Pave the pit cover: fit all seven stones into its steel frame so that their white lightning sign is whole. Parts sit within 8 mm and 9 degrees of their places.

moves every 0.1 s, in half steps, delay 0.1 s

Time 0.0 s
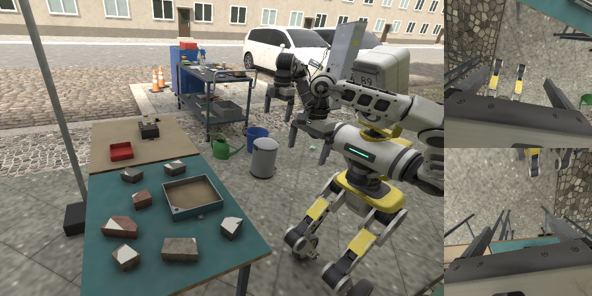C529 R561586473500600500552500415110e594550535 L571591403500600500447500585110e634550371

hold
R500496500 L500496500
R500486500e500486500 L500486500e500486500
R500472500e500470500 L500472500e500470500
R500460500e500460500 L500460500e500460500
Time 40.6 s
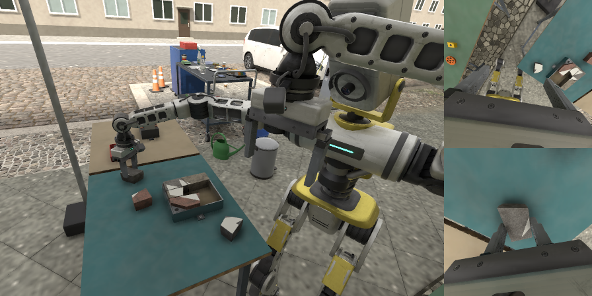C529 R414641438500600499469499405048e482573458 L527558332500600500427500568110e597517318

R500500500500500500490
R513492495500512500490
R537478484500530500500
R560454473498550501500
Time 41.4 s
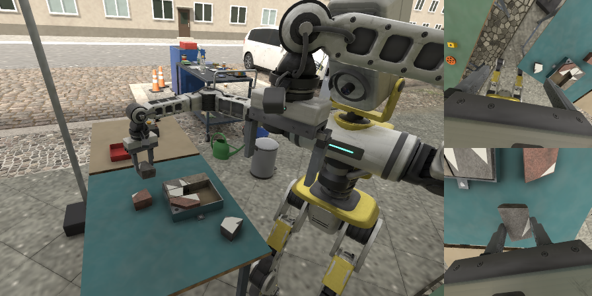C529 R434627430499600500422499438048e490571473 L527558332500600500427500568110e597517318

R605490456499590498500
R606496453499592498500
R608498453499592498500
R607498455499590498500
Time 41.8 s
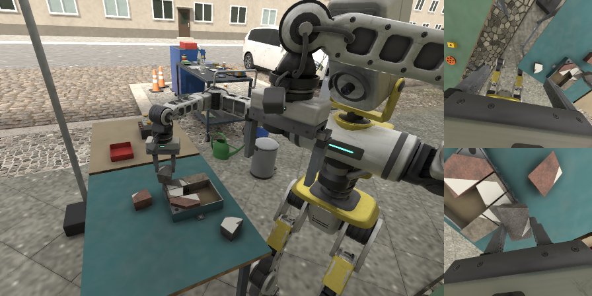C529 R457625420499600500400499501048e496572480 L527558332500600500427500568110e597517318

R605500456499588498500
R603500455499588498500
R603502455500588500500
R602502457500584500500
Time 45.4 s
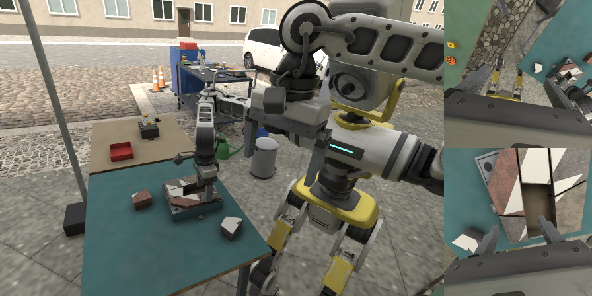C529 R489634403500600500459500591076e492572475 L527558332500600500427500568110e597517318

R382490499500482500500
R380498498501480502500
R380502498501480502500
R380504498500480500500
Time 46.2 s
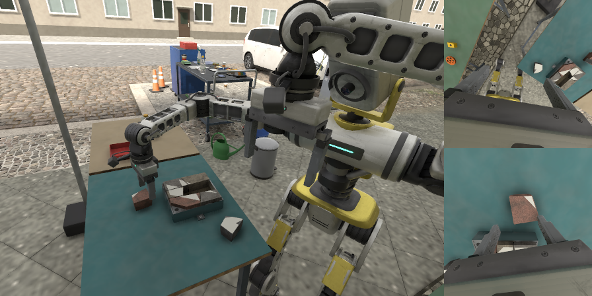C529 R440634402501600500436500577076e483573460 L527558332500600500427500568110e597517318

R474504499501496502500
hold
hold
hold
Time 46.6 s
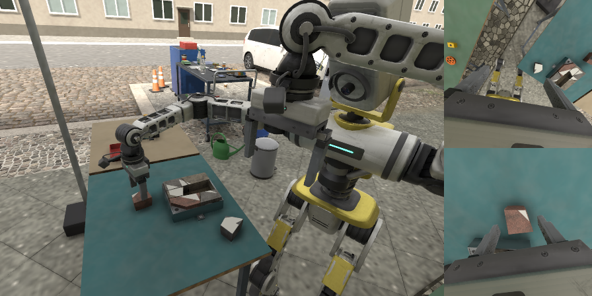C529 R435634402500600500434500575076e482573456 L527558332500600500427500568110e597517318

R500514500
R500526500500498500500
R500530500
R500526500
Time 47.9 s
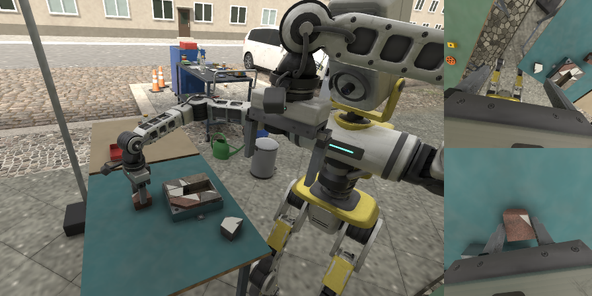C529 R435641402500600500433500574052e481575456 L527558332500600500427500568110e597517318

R500478500500500500490
R514450503500492500500
R537424507500476500500
R565424514500454500500
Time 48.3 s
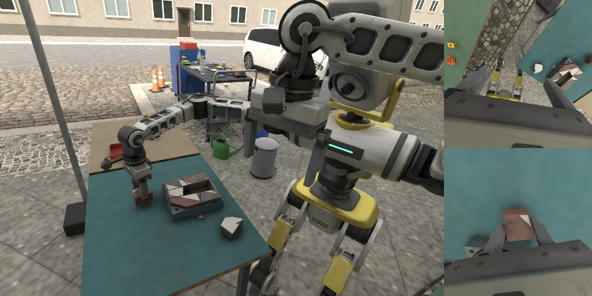C529 R437634402500600500430500571052e482573457 L527558332500600500427500568110e597517318

R591452521500436500500
R606480526500426500500
R612494526499420498500
R617498526499418498500
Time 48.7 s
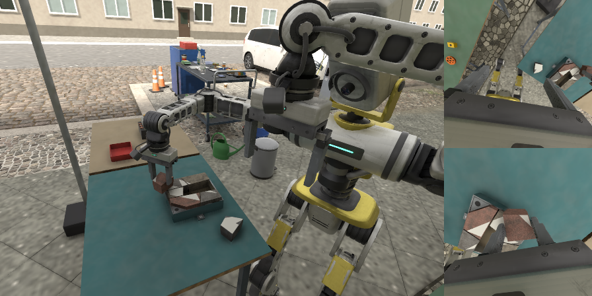C529 R457625407499600500405499530052e488571470 L527558332500600500427500568110e597517318

R619500526501418497500
R614502525502420499500
R607504524500426500500
R589504520499438498500e534504534
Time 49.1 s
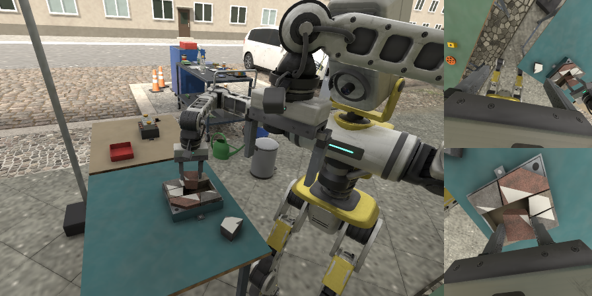C529 R481625413498600500405498470052e498571482 L527558332500600500427500568110e597517318

R563502515501456497500e521506522
R537502507501474497500e511504511
hold
hold
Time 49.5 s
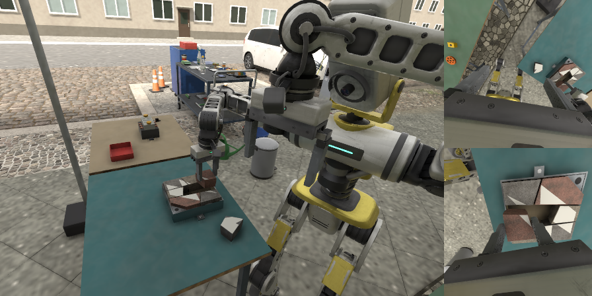C529 R493626416500600500417499445052e504572487 L527558332500600500427500568110e597518318

R500498500500500500500
hold
R500502500
R499508498500498500500
R499516498
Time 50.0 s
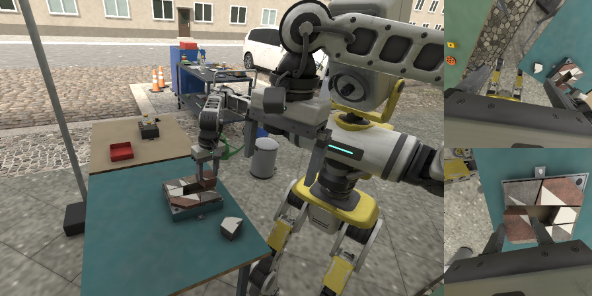C529 R493626416500600500417499444052e504572487 L527558332500600500427500568110e597518318

R502524499
R502530499
R500532500
R500530500
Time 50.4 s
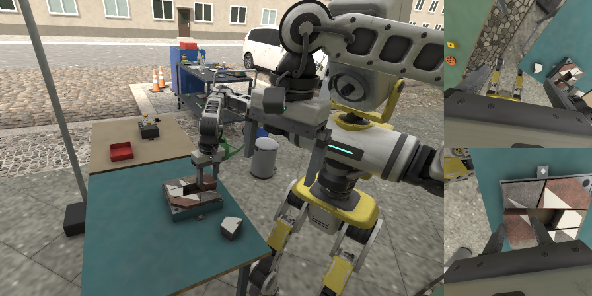C529 R493632415500600500417500444052e503572487 L527558332500600500427500568110e597518318

R500524500
R500516500
R500508500
R500502500
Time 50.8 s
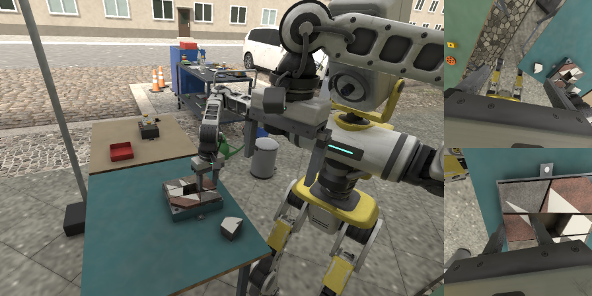C529 R493637416500600500417500444052e503572486 L527558332500600500427500568110e597518318

R500500500
hold
hold
R500502500500500500521
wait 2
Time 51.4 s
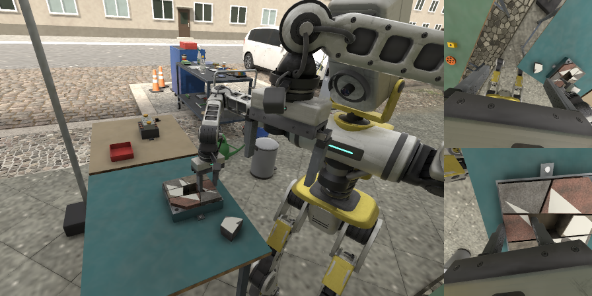C529 R493638415500600499417499444060e503571486 L527558332500600500427500568110e597518318

hold
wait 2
R500484500
R500470500
R500470500
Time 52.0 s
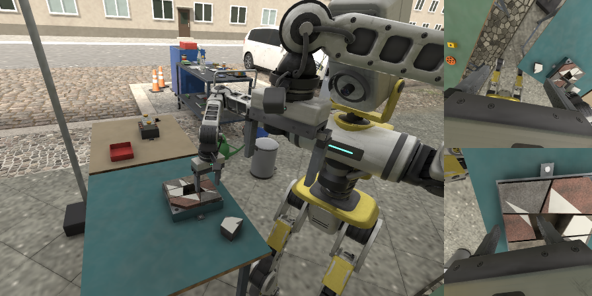C529 R493637415500600500417499444073e503571487 L527558332500600500427500568110e597518318

R501480497500502500500
R511490479500516500500
R521496454500532500500
R533500428500552500500
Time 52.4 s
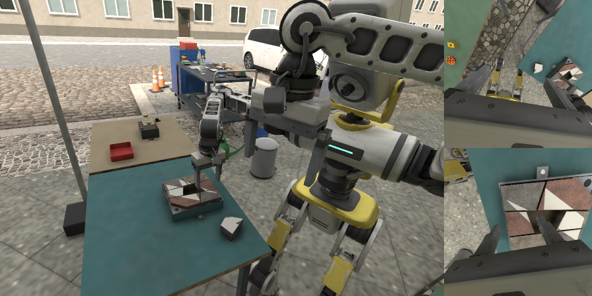C529 R494632414500600499415499448073e502572486 L527558332500600500427500568110e597518318

R543502409500568500500e417504403
R548502401500576500500e418500379
R547502399500578500500e430498366
R547506403500574500500
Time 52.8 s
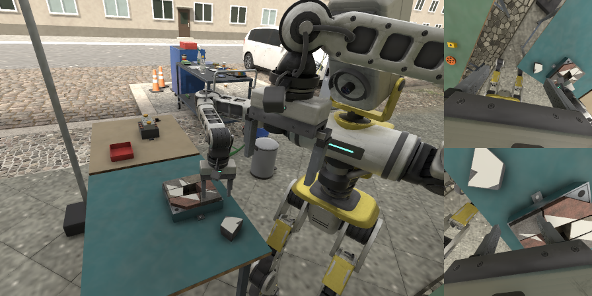C529 R503632395499600500400499492073e486572465 L527558332500600500427500568110e597517318

R542510412498566501500
R532510432497550499500
R522508455499534498500
R511504479500518500500
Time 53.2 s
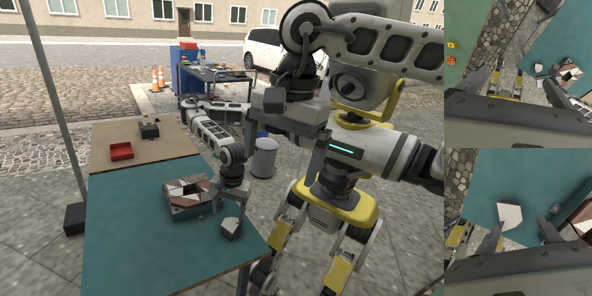C529 R512634377499600500408499538073e477574440 L527558332500600500427500568110e597517318

hold
hold
hold
R498512501
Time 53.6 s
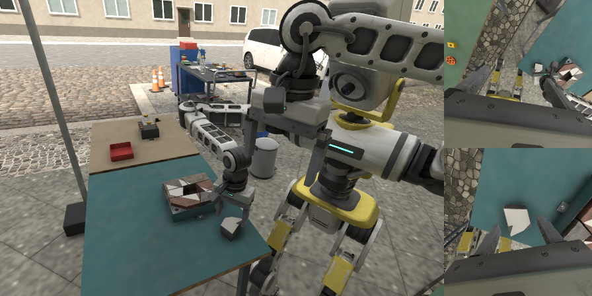C529 R514634374499600501411499546073e477574436 L527558332500600500427500568110e597517318

R500524500
R500526500
R500520500
R500512500
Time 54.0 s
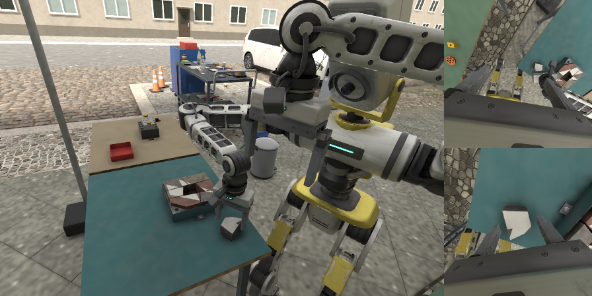C529 R513638374499600501411499546073e477576436 L527558332500600500427500568110e597517318

hold
hold
hold
R500500500500500500460
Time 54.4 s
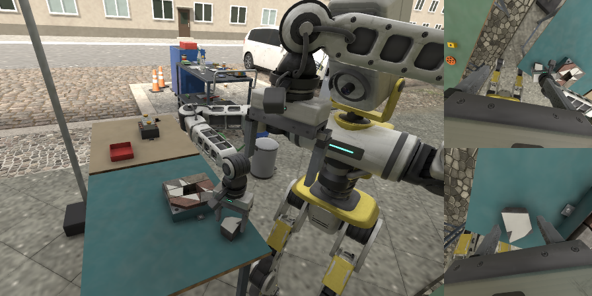C529 R513640374499600501411499545073e477577435 L527558332500600500427500568110e597517318

R500500500500500500460
R500500500500500500460
R500500500500500500490
R500492500500500500490
R500476500500500500490
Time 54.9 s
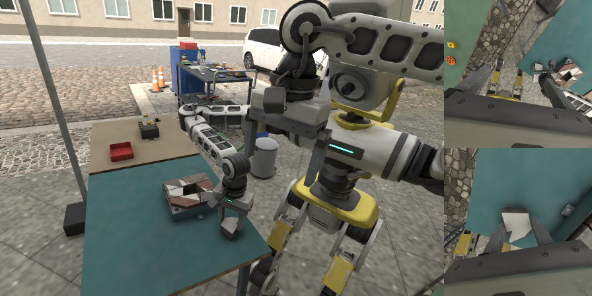C529 R513640374499600501411499545052e477577435 L527558332500600500427500568110e597517318

R489452511498506501500
R473424530500516500500
R451426553500528500500
R433454572500538500500
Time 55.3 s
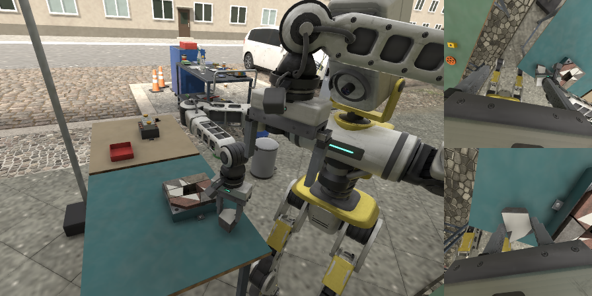C529 R511630377499600500414499550052e478573441 L527558332500600500427500568110e597517318

R421480585500544500500
R416492589500546500500
R418500589502546499500
R423502585502542499500
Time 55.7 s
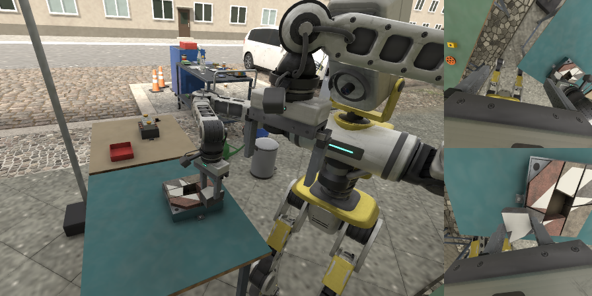C529 R494624394500600500434500575052e486571466 L527558332500600500427500568110e597517318

R436504569501534502500
R454502549501526502500
R474502527501516502500
R489500511
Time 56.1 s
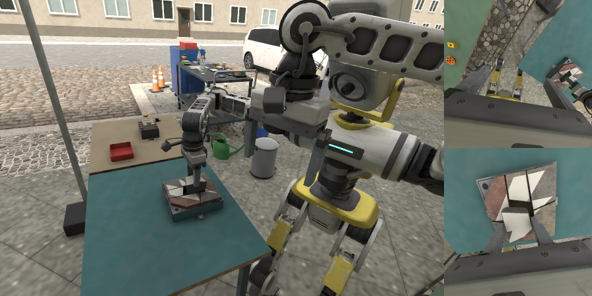C529 R480625409500600500456500590052e496571480 L527558332500600500427500568110e597517318

hold
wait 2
R502498499
hold
R501504497
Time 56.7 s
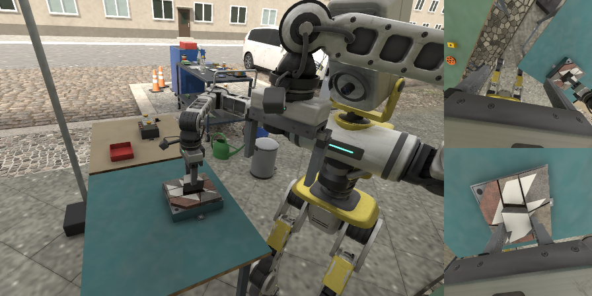C529 R479625411499600500458499591052e497571481 L527558332500600500427500568110e597517318

R500510496499502498500
R500518496
R499524498
R500528500
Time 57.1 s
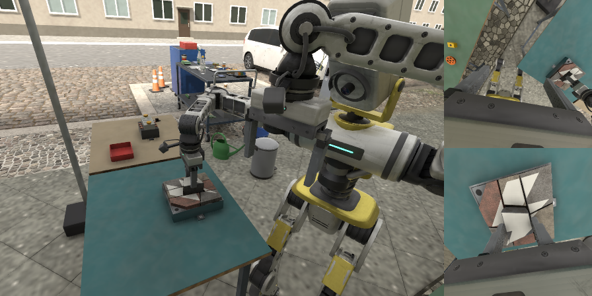C529 R479628410500600500459500591052e496571480 L527558332500600500427500568110e597517318

R500526500
R500522500
R500518500
R500510500
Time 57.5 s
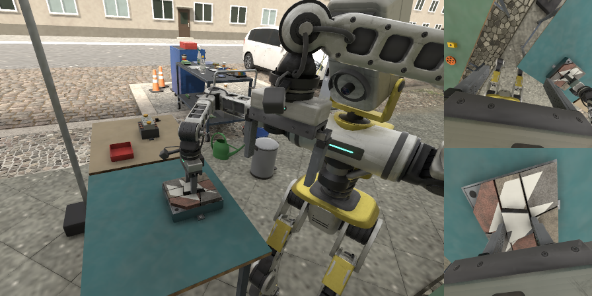C529 R479634410500600500459500591052e496572480 L527558332500600500427500568110e597517318

R500504500
hold
hold
hold
R500500500501500502510
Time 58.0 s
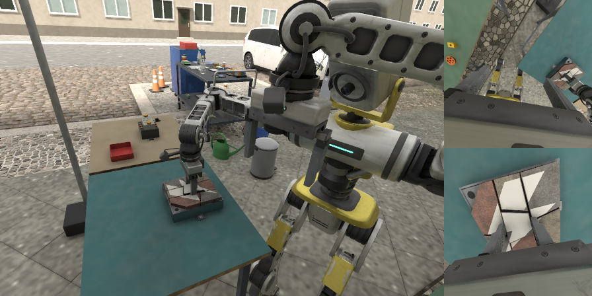C529 R479635410500600500459500591052e496572480 L527558332500600500427500568110e597517318

hold
R502500499500500500500
hold
R501492502
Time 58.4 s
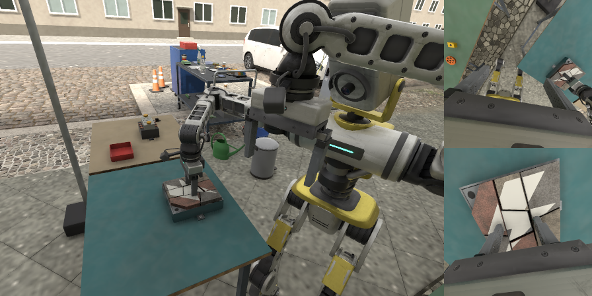C529 R479635410499600500459499591062e496572480 L527558332500600500427500568110e597517318

R501480502
R500456500
R500428500
R500410500
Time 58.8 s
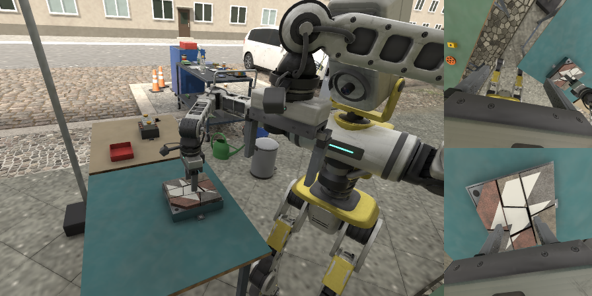C529 R479628410499600500459499591062e496571480 L527558332500600500427500568110e597517318

R500402500
R500412500
R500434500
R500462500
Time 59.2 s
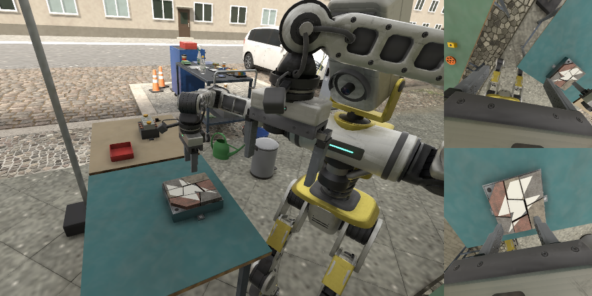C529 R479609410499600500459500591062e495570479 L527558332500600500427500568110e597517318

R500486500
hold
hold
R499500498
hold
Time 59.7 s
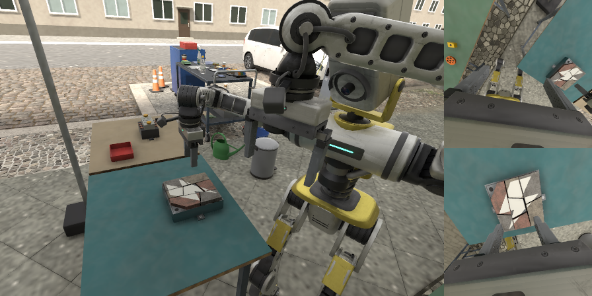C529 R479605410499600500459499591062e494570478 L527558332500600500427500568110e597517318

R500500500
hold
hold
hold
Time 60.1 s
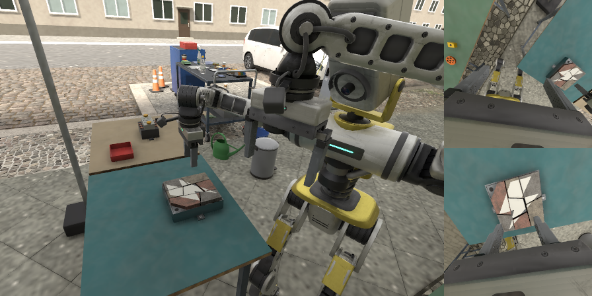C529 R479605410499600500459499591062e494570478 L527558332500600500427500568110e597517318

hold
hold
hold
hold
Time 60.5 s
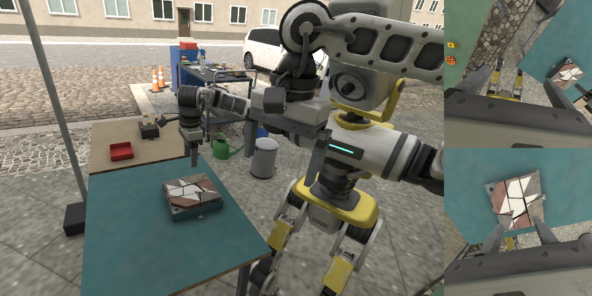C529 R479605410499600500459499591062e494570478 L527558332500600500427500568110e597517318

done
